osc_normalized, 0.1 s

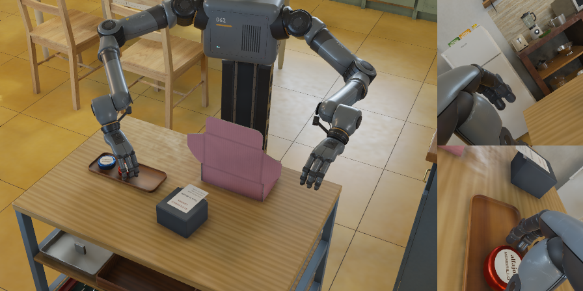R 633 -270 28, -1 0 -100, 67 74 -1, 76, tips 16 0 124, 28 93 125, 6 93 125, -17 93 121. L 740 352 195, 43 -21 -88, -85 22 -47, 58, tips 17 -10 124, 27 -84 125, 6 -84 125, -16 -84 121. Base. Camera 2045 381 1278, -78 -18 -60, -24 97 2

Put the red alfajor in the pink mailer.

[0.000, 0.000, 0.000, 0.000, 0.000, 0.000, -0.43, -0.001, 0.038, 0.000, 0.002, -0.027, 0.000, 0.000, -0.039, 0.000, -0.002, -0.033, 0.000, 0.000, 0.000, 0.000, 0.000, 0.000, 0.000, -0.20, 0.000, 0.000, 0.000, 0.000, 0.000, 0.000, 0.000, 0.000, 0.000, 0.000, 0.000, 0.000, 0.000, 0.000, 0.000]
